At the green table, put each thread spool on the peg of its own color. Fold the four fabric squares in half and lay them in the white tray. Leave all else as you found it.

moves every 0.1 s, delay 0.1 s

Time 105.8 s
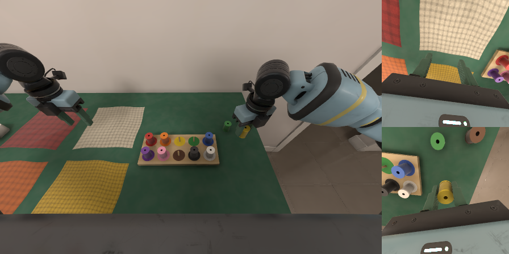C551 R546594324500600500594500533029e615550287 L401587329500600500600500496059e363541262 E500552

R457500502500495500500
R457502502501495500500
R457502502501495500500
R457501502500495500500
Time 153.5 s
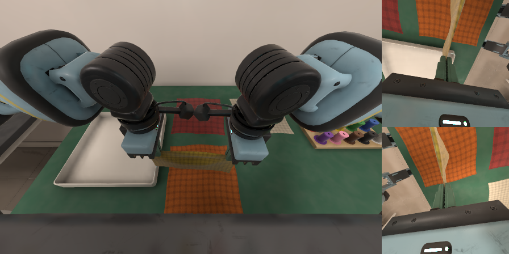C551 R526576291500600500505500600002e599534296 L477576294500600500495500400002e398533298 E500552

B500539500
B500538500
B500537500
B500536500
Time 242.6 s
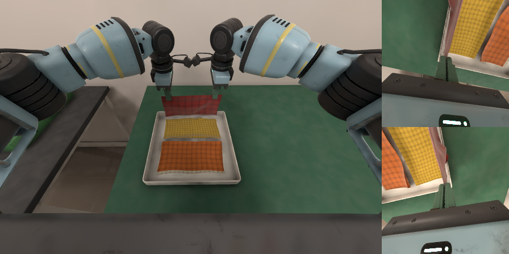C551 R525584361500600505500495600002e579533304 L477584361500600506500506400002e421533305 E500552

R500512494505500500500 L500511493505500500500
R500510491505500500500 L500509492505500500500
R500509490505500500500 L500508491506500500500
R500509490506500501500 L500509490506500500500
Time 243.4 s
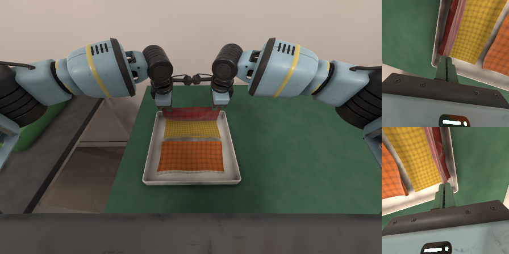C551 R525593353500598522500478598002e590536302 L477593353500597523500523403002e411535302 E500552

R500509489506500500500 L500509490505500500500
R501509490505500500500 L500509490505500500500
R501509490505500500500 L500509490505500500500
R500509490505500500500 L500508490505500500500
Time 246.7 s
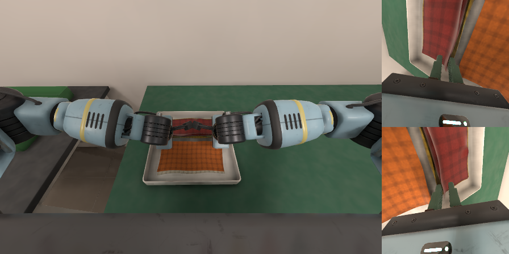C551 R525609333499584554500446584017e600547297 L478609333500584555500555416016e403545299 E500552

R501492491 L500492492
R500490491e499491501 L500491491
R499489492501500500506e500491501 L500489491500500500506
R499487492 L500486493
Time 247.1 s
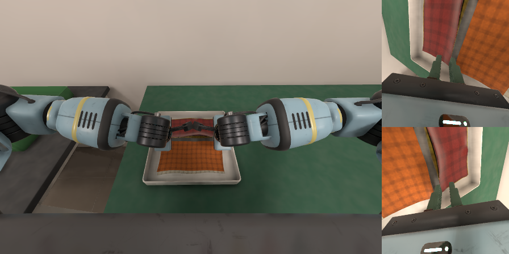C551 R525605330499584554500446584025e601544297 L478605329500584555500555416025e402543298 E500552

R500484493500500500508 L500484494500500500508
R503481493 L498481492
R506478492499500499514 L494478492499500500514
R510480493494500499500 L489480493494500501500
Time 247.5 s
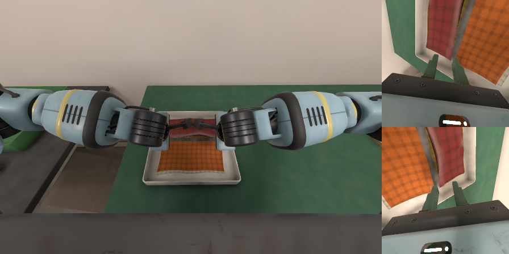C551 R526598326500584554500446584040e602541296 L477597326500584555500555416040e401540298 E500552

R515483493489500500517 L483484493489500501517
R520484494486500501500 L477485494486500500500e476486486
R524484493484500500519 L473485494484500499519e474486483
R526484493484500500500 L472485493484500500500
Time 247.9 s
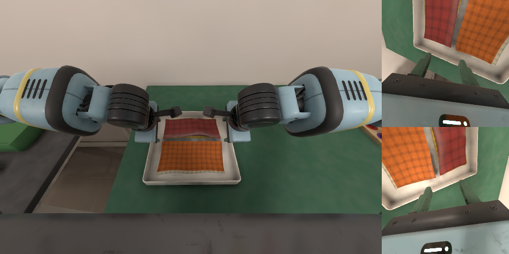C551 R534590323499592539500461592070e609535292 L468589323500592539500539408070e393534294 E500552

R526485494484500500515 L472485493484500500515
R524486494485501499500 L474486494485500500500
R521487495487501499509 L477488495487500500509
R518489496489500500500e508493492 L480489495489500500500
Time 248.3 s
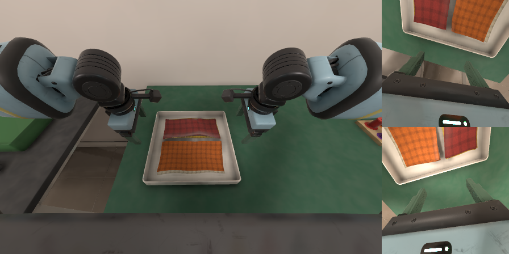C551 R544583320500599517500483599099e616531286 L457583320500599517500517401099e384530287 E500552

R516490496491500500506 L483490496491500501506
R512492496493500500500 L486492497492500501500
R510494497494500500500 L489494497494500500500
R507495498495500500500 L492496498496500500500
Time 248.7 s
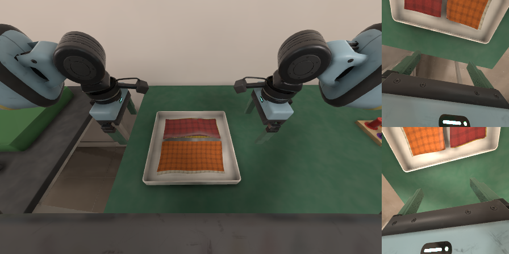C551 R551579318500600504500496600108e619529283 L450579319500600504500504400108e380529283 E500552

R504497499497500500500 L495497499497500500500
R503499500 L497499499
L499500500
hold
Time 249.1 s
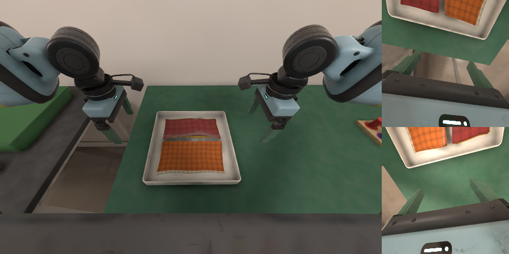C551 R553578318499600500500500600108e620529282 L448578318500600500500500400108e379529282 E500552

hold
hold
hold
hold
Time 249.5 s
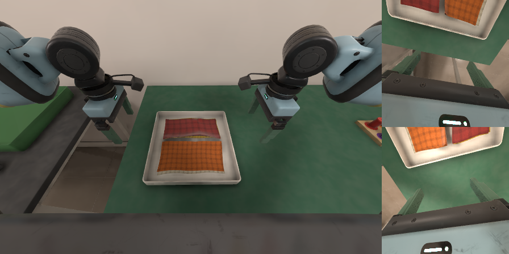C551 R553578318500600500500500600108e620529282 L448578318500600500500500400108e379529282 E500552

hold
hold
hold
hold
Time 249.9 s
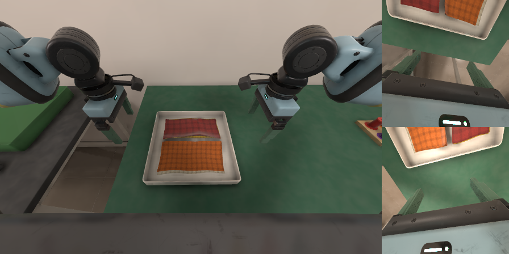C551 R553578318500600500500500600108e620529282 L448578318500600500500500400108e379529282 E500552

done
